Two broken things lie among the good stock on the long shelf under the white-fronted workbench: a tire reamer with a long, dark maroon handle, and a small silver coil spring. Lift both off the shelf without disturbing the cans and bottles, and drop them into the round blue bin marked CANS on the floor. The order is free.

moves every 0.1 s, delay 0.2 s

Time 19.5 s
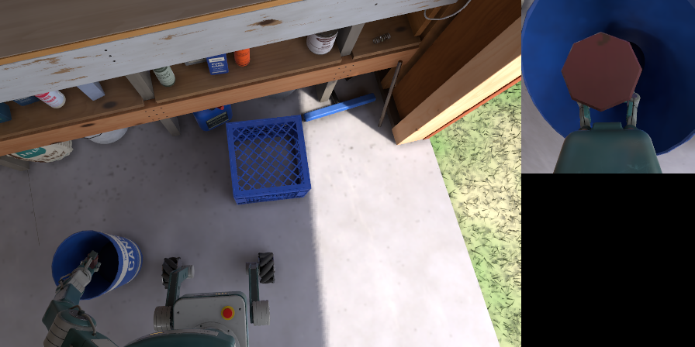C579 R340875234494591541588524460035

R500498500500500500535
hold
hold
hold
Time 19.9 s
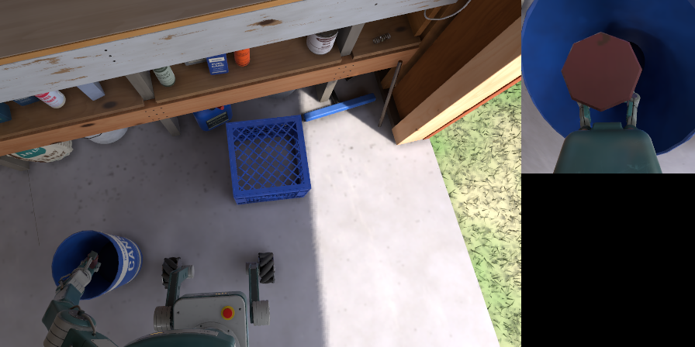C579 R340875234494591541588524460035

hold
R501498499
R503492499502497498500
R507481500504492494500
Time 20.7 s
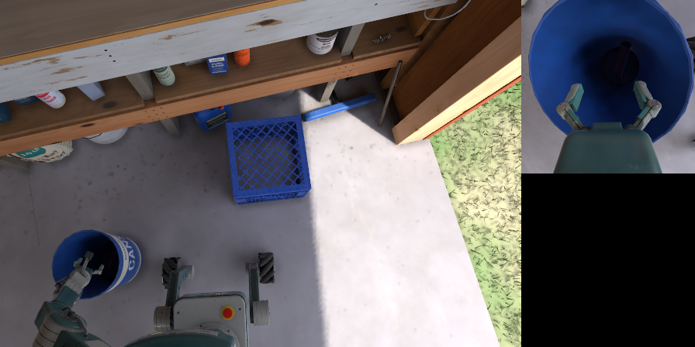C579 R342868234497589546594519471070

R509478500505491492500
R505490500502496496500
R501496500501499499500
hold
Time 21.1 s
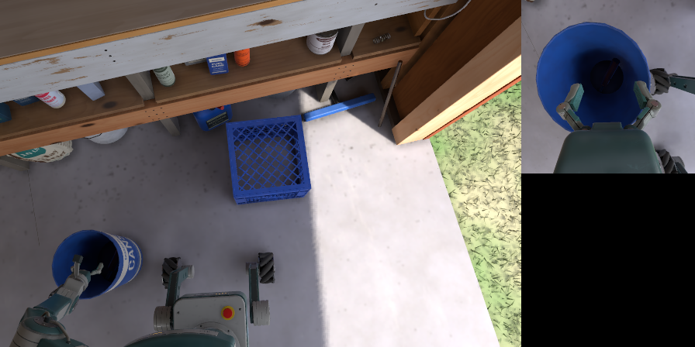C579 R347855234500583555600505493070

hold
B501499498
B504494492
B509486484
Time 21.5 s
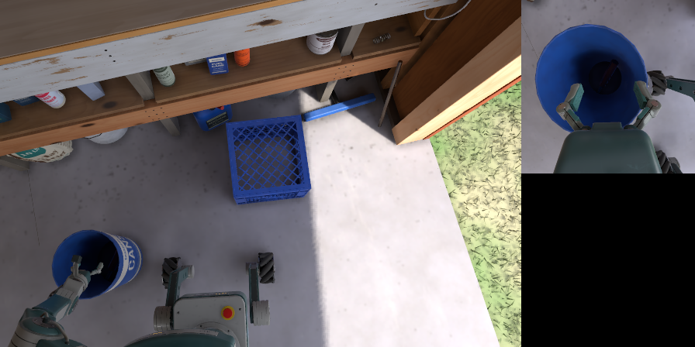C579 R347854234500583556600504494070

R502498500 B514477475
B518469467
B521463459
B524457452
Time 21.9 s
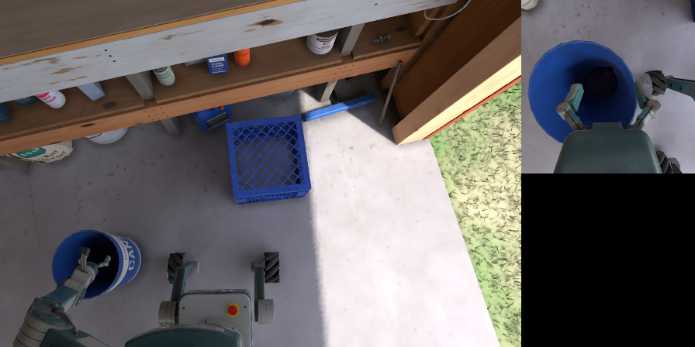C579 R356855243503583556599504489070

B527452447
B529448442
B531445437
B532442434
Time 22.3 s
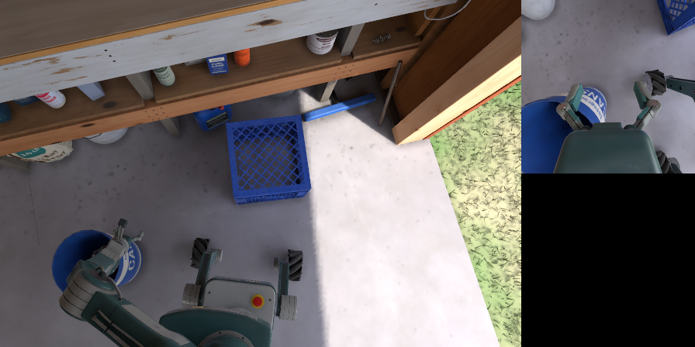C579 R388855268511583555597504475070

B533440434
B533440434
B533440433
B531442435
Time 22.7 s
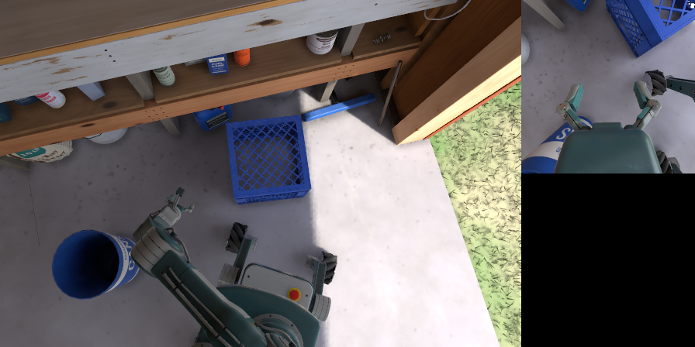C579 R436855295521583552590504456070

B530445438
R500498499 B528449443
B526454448
B523460454
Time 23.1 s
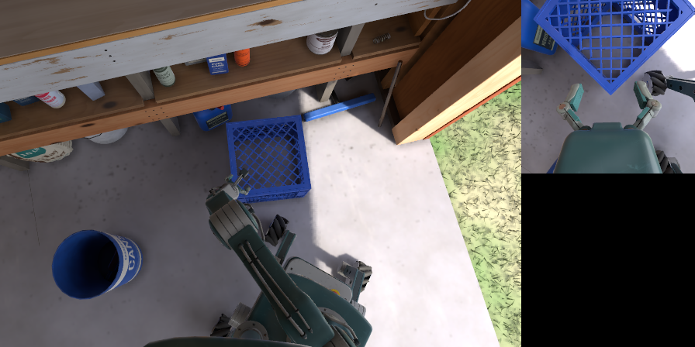C579 R489854311531583546579504439070

B520465460
B517472468
B512479476
B508487485
